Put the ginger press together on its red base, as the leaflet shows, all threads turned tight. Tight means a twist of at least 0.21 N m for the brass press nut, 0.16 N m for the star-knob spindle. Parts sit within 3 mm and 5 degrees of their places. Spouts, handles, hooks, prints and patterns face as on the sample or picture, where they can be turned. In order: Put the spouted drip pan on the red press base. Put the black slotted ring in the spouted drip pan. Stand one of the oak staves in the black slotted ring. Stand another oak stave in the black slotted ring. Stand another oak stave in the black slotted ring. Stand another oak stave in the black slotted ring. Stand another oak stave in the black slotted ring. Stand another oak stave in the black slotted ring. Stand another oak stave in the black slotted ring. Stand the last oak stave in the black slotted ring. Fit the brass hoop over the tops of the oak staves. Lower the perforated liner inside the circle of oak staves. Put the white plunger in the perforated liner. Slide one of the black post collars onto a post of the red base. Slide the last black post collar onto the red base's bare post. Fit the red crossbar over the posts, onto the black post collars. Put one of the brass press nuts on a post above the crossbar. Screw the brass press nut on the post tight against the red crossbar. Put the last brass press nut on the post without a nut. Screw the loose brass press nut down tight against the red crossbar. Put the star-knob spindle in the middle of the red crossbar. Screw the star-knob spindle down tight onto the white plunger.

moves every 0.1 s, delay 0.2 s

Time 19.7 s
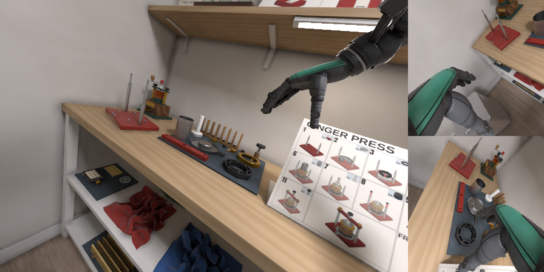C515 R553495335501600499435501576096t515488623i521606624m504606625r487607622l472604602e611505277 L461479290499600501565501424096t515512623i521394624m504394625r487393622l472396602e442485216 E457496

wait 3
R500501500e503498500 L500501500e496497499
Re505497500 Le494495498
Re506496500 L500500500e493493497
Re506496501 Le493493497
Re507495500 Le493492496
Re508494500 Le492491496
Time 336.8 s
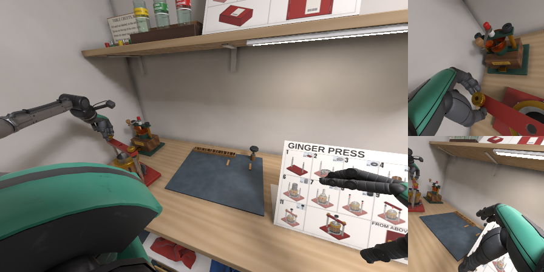C529 R560563287452577542487447584096t515488623i521606624m504606625r487607622l472604602e607555167 L379575397499600500548501412035t516478624i523428625m506428626r490460561l479461556e393525291 E546526

L501500501500445500500t499495500i500504500m500506500
L501500501500446500500r500500503
L501501500500452500500t500496500i500504500m500506500
L500501500499462499500t500496500i500504500m500500499
L500501499499485499500t500499500i501500500m500502499
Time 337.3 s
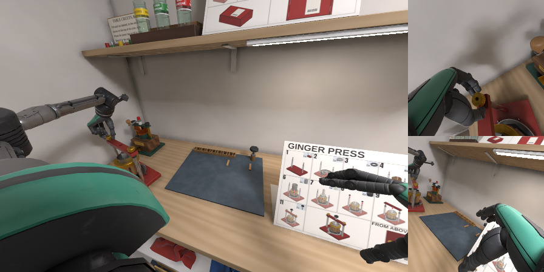C529 R560564287452577542487447584096t515488623i521606624m504606625r487607622l472604602e607555167 L379575398498600501599502489027t515474624i523431625m506432626r490460566l478461559e403527310 E546526

L501501499499510500500t501488497i500505499m500507497r500500498l500500499
L500499498500532500500t502479493i499509497m499512496r500500497l501500497e480486471
L500499498500546499500t502477492i498510497m499512496
L499499498500553499500t501477492i498510497m500514495r500500497
L500499498500554500500t501476492r500500497l501500498
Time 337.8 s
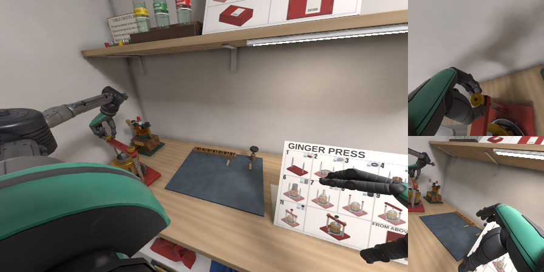C529 R560564287452577542487447584096t515488623i521606624m504606625r487607622l472604602e607555167 L379575398498600501598502481021t516471624i524435625m506434625r490460564l479461557e399526304 E546526

L500499498500553500500t500477492l500500498
L499499499500552499500t499479493i499509498m499512496r500500497l500500498
L499499499500551499500t499482494i499508498m499511496l500500498
L499499499500549500500t499484495i499507498m500510496r500500497l500499498
L498500500501548500500t498488496i499505498m500509497l500499498
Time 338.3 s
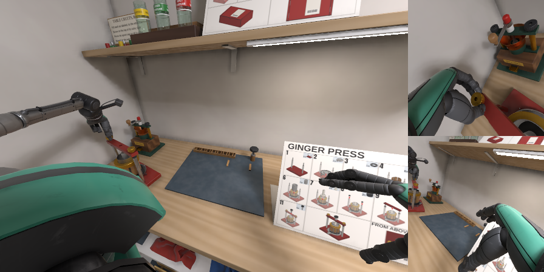C529 R560564287452577542487447584096t515488623i521606624m504606625r487607622l472604602e607555167 L379576397499600500541500409021t516470624i523435625m506434625r491460560l479461554e392527290 E546526

L498499500500549499500t498489497i500504499r499499498
L499499500500548499500t498492498i500503500m500505499r500499499
L499499501501541499500t500497500i500501500m500502500r500500501
L499499501501529500500t500499500i499500500m500499500l500500501
L500500501500504500500t500500499i499498500m500498500
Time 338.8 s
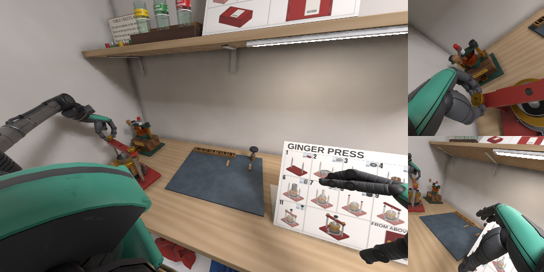C529 R560564287452577542487447584096t515488623i521606624m504606625r487607622l472604602e607555167 L378575397498600500458499409022t516472624i524435625m506434626r490459557l479460552e396538301 E546526

L500500500499481500500t499501500i500498500m500497500
L500500499500464499500t499501499i500497500m500497500
L501499499500455499500t499505500i500495500m500495500r500500501l500501501
L502499499500452500500i500495500r500500504l501502503
L502499500500452500500t499503500i500496500m500498500e499474486
